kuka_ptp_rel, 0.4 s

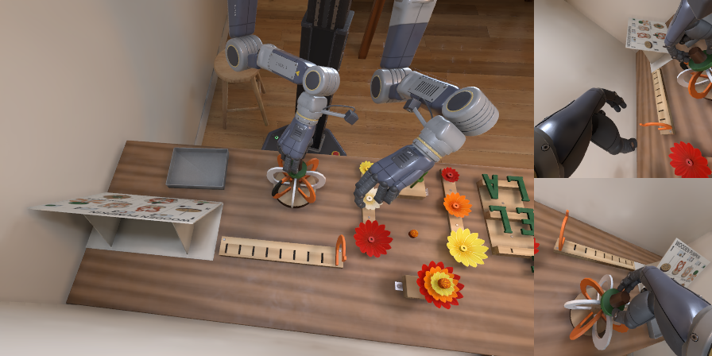R joints -21 27 -41 83 -17 -93 71, 442 70 185, -1 1 -100, 97 -23 -1, 35, tips 15 22 124, 24 72 126, 7 72 125, -10 41 66, -22 39 59. L joints 21 27 5 97 40 -93 -71, 534 275 305, 36 5 -93, -58 79 -18, 63, tips 15 -8 124, 24 -85 126, 6 -86 125, -10 -40 66, -21 -39 59. Torso joints 755. Base. Camera 834 150 908, -39 -18 -90, -35 94 -4

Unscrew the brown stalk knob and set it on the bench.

R: PTP_REL {A1 -11.82, A2 9.47, A3 8.74, A4 -16.04, A5 0.17, A6 -14.55, A7 27.57}
R: GRIP(34.2)
R: SET_ring({ring_x 0.0, ring_y -1.1, ring_z 0.5})
L: PTP_REL {A1 -0.07, A2 -0.10, A3 -0.04, A4 0.27, A5 -0.05, A6 -0.04, A7 0.14}
L: GRIP(62.4)
